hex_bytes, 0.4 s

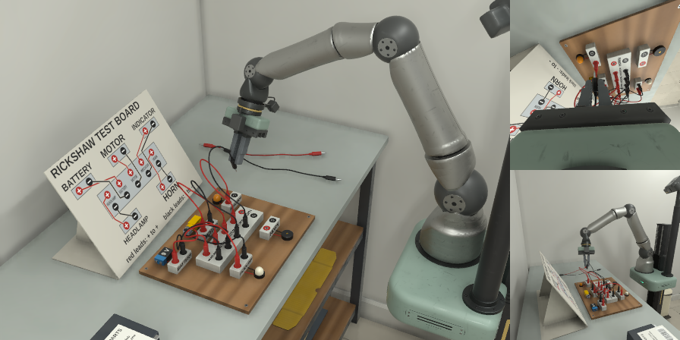R -63 898 1370, -28 90 -34, 77 0 -64, 10. Camera 1048, -1 56 83, 100 2 0

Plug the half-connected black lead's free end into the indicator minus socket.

94B7DBA2383957C850FF3
